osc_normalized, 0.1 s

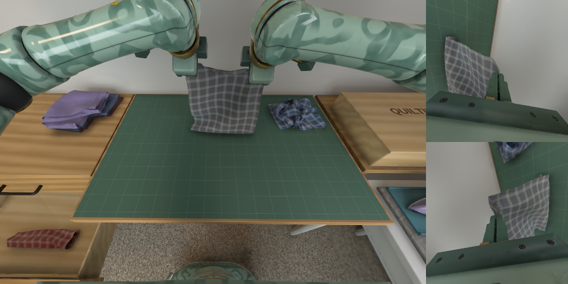R 612 -111 1061, 75 -4 -66, -66 4 -75, 2. L 618 54 1078, 74 -5 -67, 66 -4 75, 2. Base. Head 0 52. Camera 177 0 1283, 62 0 -78, 0 -100 0

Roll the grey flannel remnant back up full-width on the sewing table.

[0.058, -0.002, -0.017, 0.000, -0.008, -0.002, 0.98, 0.065, -0.003, -0.019, 0.001, -0.003, 0.003, 0.99, 0.000, 0.000, 0.000, 0.000, 0.000]
